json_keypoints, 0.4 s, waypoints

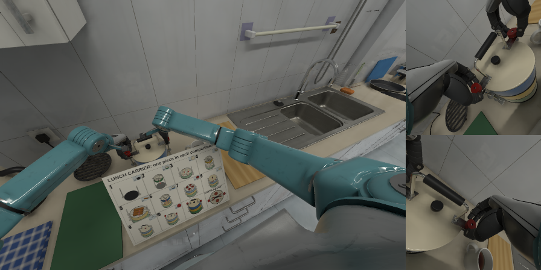R 611 -84 186, 0 0 -100, 99 -11 0, 25, tips 14 26 124, 24 65 125, 7 67 125. L 598 95 184, -1 0 -100, -96 29 1, 24, tips 16 -28 124, 24 -68 125, 6 -67 125. Base. Head -26 45. Camera 104 -35 684, 64 -31 -70, -44 -90 0
{"right": {"points": [610.8, -83.5, 305.8, 588.8, -81.4, 185.7, 633.5, -86.4, 185.8], "thumb": [14.0, 26.4, 124.4], "index": [23.9, 65.3, 125.0], "middle": [6.6, 67.4, 125.0]}, "left": {"points": [598.9, 94.7, 304.4, 576.7, 101.3, 184.6, 619.2, 88.4, 184.3], "thumb": [15.7, -28.0, 124.2], "index": [24.0, -68.1, 125.0], "middle": [5.8, -66.8, 124.9]}, "base": [0.0, 0.0, 0.000], "head": [-0.451, 0.782]}

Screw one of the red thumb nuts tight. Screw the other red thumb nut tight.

{"right": {"points": [611.0, -84.6, 306.2, 593.6, -99.5, 186.2, 628.5, -70.0, 186.2], "thumb": [14.9, 26.3, 124.3], "index": [23.8, 65.9, 124.9], "middle": [6.6, 66.6, 125.0]}, "left": {"points": [599.9, 95.3, 306.1, 582.3, 83.7, 186.2, 616.7, 106.5, 186.0], "thumb": [15.8, -28.9, 124.2], "index": [24.0, -65.3, 125.0], "middle": [5.8, -65.0, 124.9]}, "base": [0.0, 0.1, 0.000], "head": [-0.449, 0.782]}
